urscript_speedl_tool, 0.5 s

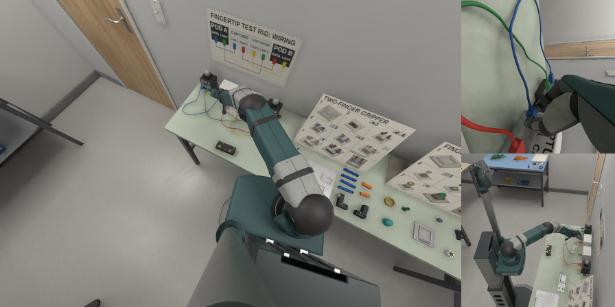R -63 851 739, 31 75 58, -89 2 45, 5, tips 18 33 125, 15 61 126, 7 45 62. Base. Camera 894, 0 93 36, 100 0 0

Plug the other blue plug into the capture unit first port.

speedl(in_tool([-0.007, -0.002, 0.007, -0.02, -0.02, 0.00]), a=5)
rq_move(255)
set_thumb([0.004, 0.024, -0.014])
set_index([0.007, -0.024, -0.016])
set_middle([0.000, 0.000, 0.000])
set_base([0.000, 0.000, -0.002])
